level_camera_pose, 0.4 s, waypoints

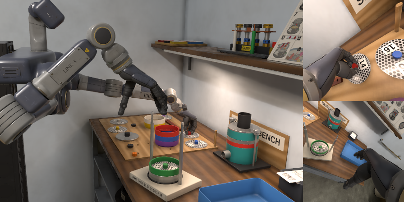R -25 234 846, 0 100 0, 97 0 25, 96, tips 15 -12 123, 21 106 124, 4 106 125, -13 107 122, -28 104 102. L 214 560 1595, 0 100 0, -91 0 -42, 11, tips 15 -35 123, 21 -63 125, 4 -60 125, -12 -57 122, -28 -58 109. Base. Camera 589, 0 24 97, 100 -2 0
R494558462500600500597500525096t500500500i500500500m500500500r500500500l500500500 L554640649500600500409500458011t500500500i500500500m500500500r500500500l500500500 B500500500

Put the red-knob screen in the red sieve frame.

L554636649500600500409500458000t502484494i499511496m500507498l500501500
